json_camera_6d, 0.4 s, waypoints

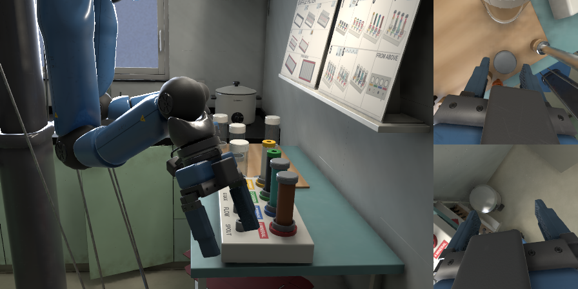R 22 140 611, 35 94 -3, -63 21 -75, 94. L -21 53 1305, 18 98 13, -63 22 -75, 53. Base. Camera 486, 2 -96 -28
{"right": {"position": [0.022, 0.140, 0.611], "rotation": [0.697, -0.279, -0.660, -0.628, 0.206, -0.750], "gripper": 0.094}, "left": {"position": [-0.021, 0.053, 1.305], "rotation": [0.756, -0.049, -0.653, -0.630, 0.216, -0.746], "gripper": 0.053}, "base": [0.000, 0.000, 0.000]}

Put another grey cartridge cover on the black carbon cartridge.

{"right": {"position": [0.022, 0.140, 0.611], "rotation": [0.697, -0.279, -0.660, -0.628, 0.206, -0.751], "gripper": 0.094}, "left": {"position": [-0.022, 0.088, 1.315], "rotation": [0.759, -0.040, -0.650, -0.630, 0.208, -0.748], "gripper": 0.053}, "base": [0.000, 0.000, 0.000]}
